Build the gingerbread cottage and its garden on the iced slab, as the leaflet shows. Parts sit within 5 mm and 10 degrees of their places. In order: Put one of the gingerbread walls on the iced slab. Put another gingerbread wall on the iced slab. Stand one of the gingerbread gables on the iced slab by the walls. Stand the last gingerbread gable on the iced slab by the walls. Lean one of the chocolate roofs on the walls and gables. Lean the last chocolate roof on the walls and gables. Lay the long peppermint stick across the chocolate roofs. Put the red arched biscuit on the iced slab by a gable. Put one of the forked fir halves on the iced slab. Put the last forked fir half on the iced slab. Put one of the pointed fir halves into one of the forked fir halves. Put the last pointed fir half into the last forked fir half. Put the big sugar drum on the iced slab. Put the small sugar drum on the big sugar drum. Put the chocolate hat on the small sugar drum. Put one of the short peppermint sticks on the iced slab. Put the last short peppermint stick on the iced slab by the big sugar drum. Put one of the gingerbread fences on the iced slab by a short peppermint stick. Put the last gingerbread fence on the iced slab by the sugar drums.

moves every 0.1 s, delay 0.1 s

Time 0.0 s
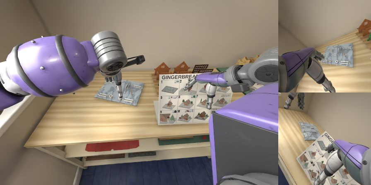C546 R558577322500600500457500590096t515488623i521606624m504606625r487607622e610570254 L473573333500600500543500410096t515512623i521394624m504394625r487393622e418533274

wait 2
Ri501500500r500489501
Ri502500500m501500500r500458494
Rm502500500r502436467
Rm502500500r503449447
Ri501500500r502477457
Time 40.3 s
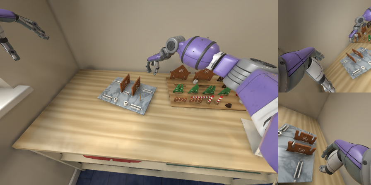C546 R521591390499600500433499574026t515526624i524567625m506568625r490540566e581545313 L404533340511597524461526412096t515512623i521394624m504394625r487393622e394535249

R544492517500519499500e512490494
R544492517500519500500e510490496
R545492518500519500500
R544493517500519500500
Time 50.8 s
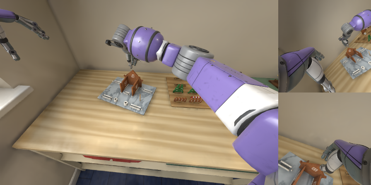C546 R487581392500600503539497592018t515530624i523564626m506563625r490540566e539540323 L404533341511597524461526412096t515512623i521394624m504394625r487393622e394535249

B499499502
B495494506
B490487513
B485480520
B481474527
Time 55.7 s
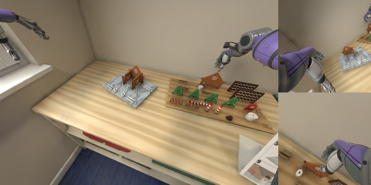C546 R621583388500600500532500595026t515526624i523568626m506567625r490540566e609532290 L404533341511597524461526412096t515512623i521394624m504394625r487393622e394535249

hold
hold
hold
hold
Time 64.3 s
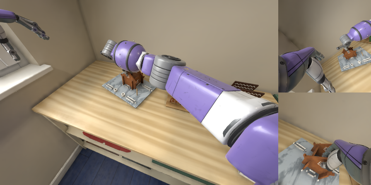C546 R480597390501600501560498580003t515537624i523556626m507555625r490543556e520545318 L404533341511597524461526412096t515512623i521394624m504394625r487393622e394535249

R500500500t500499500m500502500
Rt500498500i499502500m500502500
Rt500498500i500503500m500502500
Rt500495500i500506500m500506500r500499502
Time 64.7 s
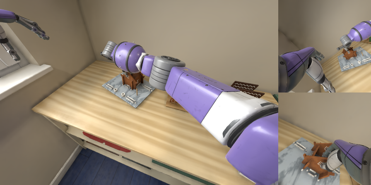C546 R480598390501600501560498580008t515535625i523558626m507557625r490543556e519545318 L404533341511597524461526412096t515512623i521394624m504394625r487393622e394535249

Ri500506500m500506500r500499505
Ri500504500r500497507
Rr500498507
R500499500r500499505
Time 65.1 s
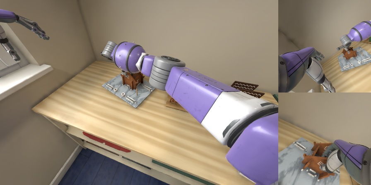C546 R480598390501600501560498580018t515530625i523564626m507563625r490541561e519545318 L404533341511597524461526412096t515512623i521394624m504394625r487393622e394535249

R500490500r500500503
R500480500t500498500i500502500m500502500
R502471500t500496500i500504500m500504500r500500501
R506467500500500499500e511483506
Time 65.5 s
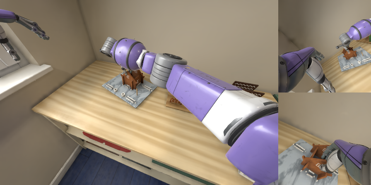C546 R480594390501600501560498580019t515530625i523564626m507564625r490540565e520544319 L404533341511597524461526412096t515512623i521394624m504394625r487393622e394535249

R523476499499499498500
R543487499498498498500
R553497499498497498500
R555501499498497498500
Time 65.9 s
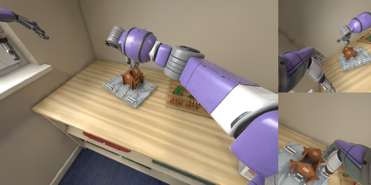C546 R492583390503600500559498581026t515526625i523568626m507568625r490540566e532540322 L404533340511597524461526412096t515512623i521394624m504394625r487393622e394535249

R555503498498497498500
R553502498498498498500e549499496
R554503498497498497500
R553502498497498497500
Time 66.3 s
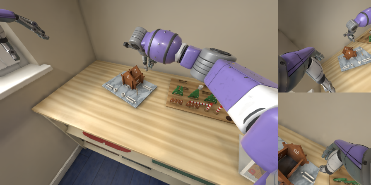C546 R515584389507600498555498583026t515526625i523568626m507568625r490540566e555542322 L404533341511597524461526412096t515512623i521394624m504394625r487393622e394535249

R554503498498497498500
R554502497498497498500
R554502496498497497500
R553502495498498497500e538492483
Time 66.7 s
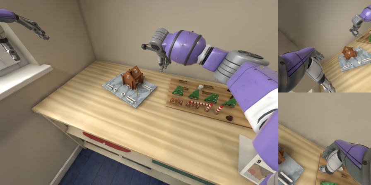C546 R538585388511599496552498586026t515526625i523568626m507568625r490540566e573541317 L404533341511597524461526412096t515512623i521394624m504394625r487393622e394535249

R554502494498498498500e537492481
R553501494498498498500e535495478
R553502492498497498500e533495477
R553503491499497497500e531492477
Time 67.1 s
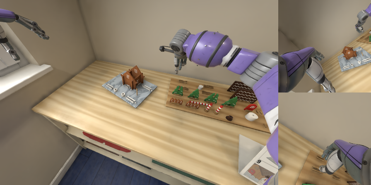C546 R560586386514599494549499587026t515526625i523568626m507568625r490540566e588539310 L404533341511597524461526412096t515512623i521394624m504394625r487393622e394535249

R553502490499497497500
R551502489498498498500
R551502488498498498500
R553502487499498498500
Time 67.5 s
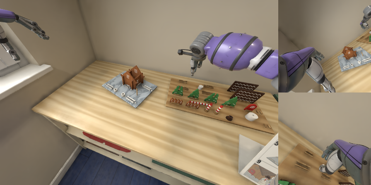C546 R583587381518598492545499589026t515526625i523568626m507568625r490540566e601535299 L404533341511597524461526412096t515512623i521394624m504394625r487393622e394535249

R552502486499497497500
R551502485498497497500
R551502484498498497500
R552502483499498498500
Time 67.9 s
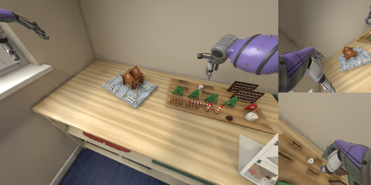C546 R605588376522597491541499591026t515526625i523568626m507568625r490540566e610531288 L404533341511597524461526412096t515512623i521394624m504394625r487393622e394535249

R551502482499497498500
R550502482499497498500
R549502482499498497500
R550502481499498497500
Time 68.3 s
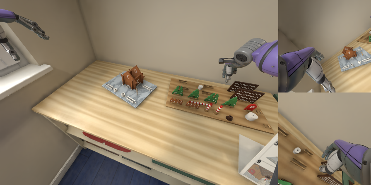C546 R627589368526596490538499593026t515526625i523568626m507568625r490540566e616526278 L404533341511597524461526412096t515512623i521394624m504394625r487393622e394535249

R549502482499497498500e506494484
R550502481499497497500e505496485
R548502482499498497500e504498489
R543503483499498498500
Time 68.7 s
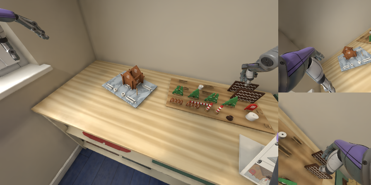C546 R646589361530595490534499594026t515526625i523568626m507568625r490540566e618523271 L404533340511597524461526412096t515512623i521394624m504394625r487393622e394535249

R533505488499498498500
R520507493
R510505497
R503502499
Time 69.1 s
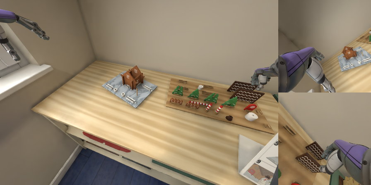C546 R660592356532594489532500595026t515526625i523568626m507568625r490540566e619523269 L404533341511597524461526412096t515512623i521394624m504394625r487393622e394535249

hold
hold
hold
R499508501
R499517501
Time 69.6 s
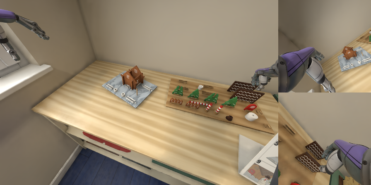C546 R661592356533594489532500595026t515526625i523568626m507568625r490540566e619523269 L404533341511597524461526412096t515512623i521394624m504394625r487393622e394535249

R499524502
R500525501t500504500i500497500m500497500
R500521500t500505499i500498499m500498499
R500515499t501510498i500495499m499496499r500500498
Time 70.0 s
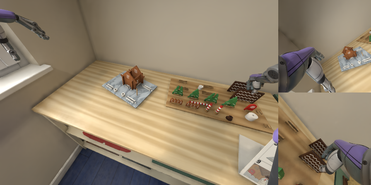C546 R660601356532594489532500595025t515527625i523567626m507567625r490540566e618525273 L404533341511597524461526412096t515512623i521394624m504394625r487393622e394535249

R500508500t500501500i500499500m499500500r500500501
Rt500505499i500497500m500497500r500500499
Rt500509498i499495499m500495499r500500497
Rt499501500i500497500m500496500r500500501
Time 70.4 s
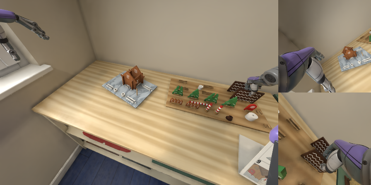C546 R660605356533594489532500595014t515534623i523563625m506564625r490540565e617526274 L404533341511597524461526412096t515512623i521394624m504394625r487393622e394535249

Rt500500502i501497501m500497501r500500502
Ri501498501m500497501
Rt500502501i500496500m500496500
Rt500505500i500494500m500495500
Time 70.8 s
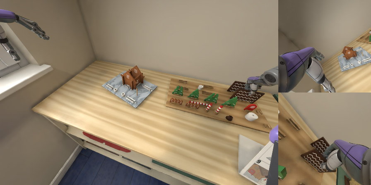C546 R660605356533594489532500595008t515535625i524559626m506559625r490540566e617526274 L404533341511597524461526412096t515512623i521394624m504394625r487393622e394535249

Rt500506500i500495500m500495500
Rt500503499i500499500m500499500
Rt501510496i499497498m500497498r500500498
Rt502517493i498494497m500494496r500500497
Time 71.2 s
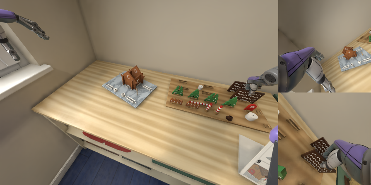C546 R660605356533594489532500595005t515536625i524557626m506557626r490540566e617526274 L404533341511597524461526412096t515512623i521394624m504394625r487393622e394535249

Rt502519493i498492497m499492496
R500499500t501517494i498491497m499492496r500500497
R500494500r500500497
R500487500i498491496
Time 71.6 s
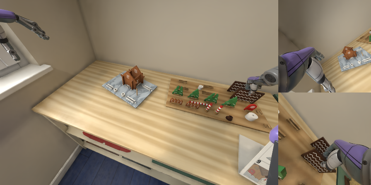C546 R660605356533594489532500595003t515539624i524557626m506557625r490541563e617526274 L404533341511597524461526412096t515512623i521394624m504394625r487393622e394535249

R500480500r500500497
R499477500
R499480500
R500486500m500492496r500501497
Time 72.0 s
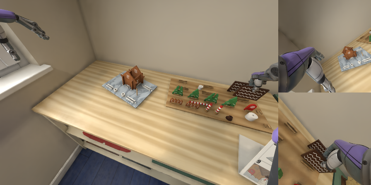C546 R660596356533594489532500595003t515538624i523556625m506556625r490541559e618524272 L404533341511597524461526412096t515512623i521394624m504394625r487393622e394535249

R500493500
hold
Rr500501499
hold
B501501501
B506505511
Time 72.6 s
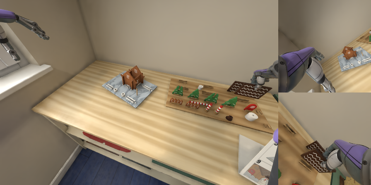C546 R660594356533594489532500595003t515538624i523556625m507556625r490542556e619523270 L404533341511597524461526412096t515512623i521394624m504394625r487393622e394535249

B515512528
B525520545
B531525556
B533526559
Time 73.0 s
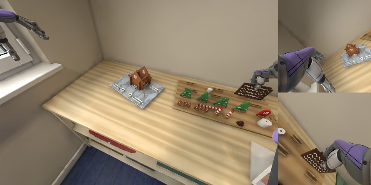C545 R660594356532594489532500595003t515538624i523556625m507556625r490542556e618523271 L404533340510597524461526412096t515512623i521394624m504394625r487393622e393535249

B529523553
B520517538
B509508518
hold
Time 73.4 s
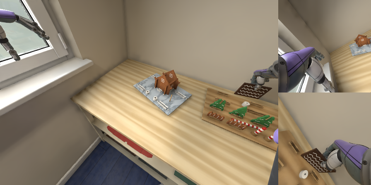C546 R661594356533594489532500595003t515538624i523556625m507556625r490542556e620523270 L404534341511597524461526412096t515512623i521394624m504394625r487393622e395535248

hold
R502501500500499501500
hold
hold
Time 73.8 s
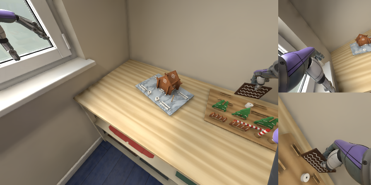C545 R660594356532594489532500595003t515538624i523556625m507556625r490542556e618523271 L404533341511597524461526412096t515512623i521394624m504394625r487393622e393535249

hold
R500500500
hold
hold
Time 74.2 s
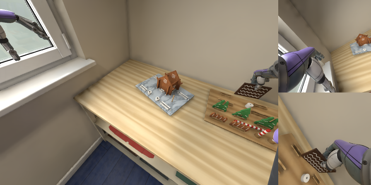C546 R660594356532594489531500595003t515538624i523556625m507556625r490542556e619523270 L404533341511597524461526412096t515512623i521394624m504394625r487393622e394535249

hold
R490499503498497500500
R478498506495495499500
R463497510493491498500
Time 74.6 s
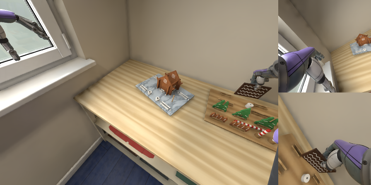C546 R659594356532594489530501595003t515538624i523556625m507556625r490542556e618523271 L404533341511597524461526412096t515512623i521394624m504394625r487393622e394535249

R453497512490489498500
R448496513489488498500
R445496515489487499500
R444496515488486499500
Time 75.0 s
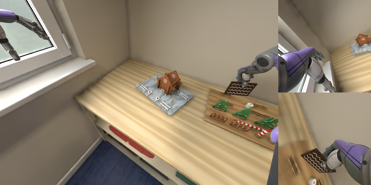C546 R644593360537591483518511598003t515538624i523556625m507556625r490542556e617524274 L404533341511597524461526412096t515512623i521394624m504394625r487393622e394535249

R445496515488486498500
R446496514489487498500
R446497514489487498500
R444497514488487498500
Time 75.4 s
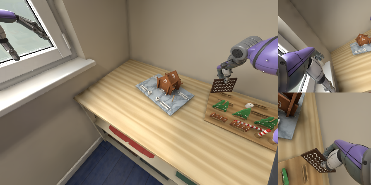C546 R618590366544586475497529596003t515538624i523556625m507556625r490542556e613529283 L404533341511597524461526412096t515512623i521394624m504394625r487393622e394535249

R445496514488487498500
R445496514488487498500e472512534
R446496514489487498500t503517494i499492498m499491496r500501499
R445496514489487498500
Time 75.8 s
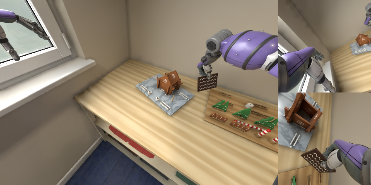C546 R595589372552580470480545587003t515538624i523556625m507556625r490542556e603535297 L404533341511597524461526412096t515512623i521394624m504394625r487393622e394535249

R445497513489487498500
R445497514489486498500
R446497513489487498500
R447497512489487498500
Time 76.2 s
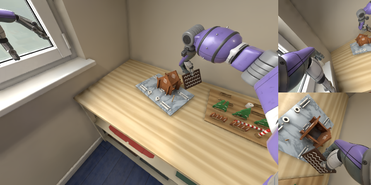C546 R572587378560574469466559573003t516539624i524557626m506556625r490543555e586538311 L404533341511597524461526412096t515512623i521394624m504394625r487393622e394535249

R450497512490488498500
R463501509493491498500
R477505506496494499500
R490505502498497500500
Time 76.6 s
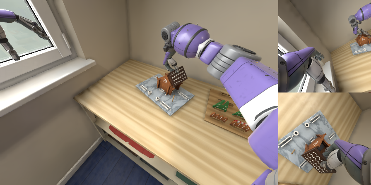C546 R552586382567567469457569558003t516539624i524557626m506556625r490543555e566538320 L404533341511597524461526412096t515512623i521394624m504394625r487393622e394535249

hold
R500500500
Rt501516494i498491496
hold
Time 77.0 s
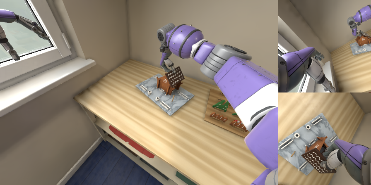C546 R550587383568567470455571555003t516539624i524557626m506556625r490543555e562539321 L404533341511597524461526412096t515512623i521394624m504394625r487393622e394535249

hold
R501501500498500501500
R501503500497499502500
R501504500497499502500
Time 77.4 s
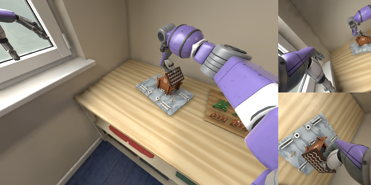C546 R550587383568567470455571555003t516538624i524557625m506556625r490543555e562539321 L404533341511597524461526412096t515512623i521394624m504394625r487393622e394535249

R501504500497499502500
R501505501
R500506501
R500508500
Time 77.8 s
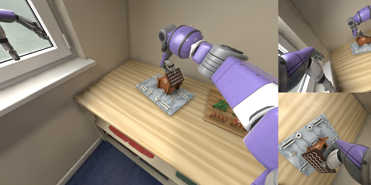C546 R550589383567567468452572551003t516538624i524557625m506556625r490543555e560539322 L404533341511597524461526412096t515512623i521394624m504394625r487393622e394535249

R500507499
R500504500
R500501500
hold
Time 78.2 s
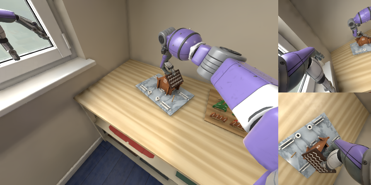C546 R550592383567567468452572551003t516538624i524557625m506556625r490543555e560540321 L404533341511597524461526412096t515512623i521394624m504394625r487393622e394535249

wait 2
Rt500508497i499496498m500496498
Rt500499500i500499500m500499500
Ri500501500m500501500
Rt500499500i500502500m500502500
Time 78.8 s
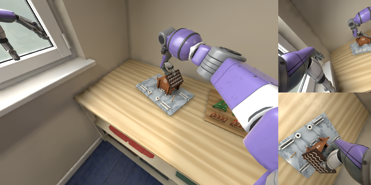C546 R550592383567567468452572551004t516537625i524557625m506556625r490543555e560540321 L404533341511597524461526412096t515512623i521394624m504394625r487393622e394535249

Rt500499500i500502500m500503500
Rt500498500i500503500m500503500
Rt500493500i500506500m500507500r500498504
Rm500505500r500497506
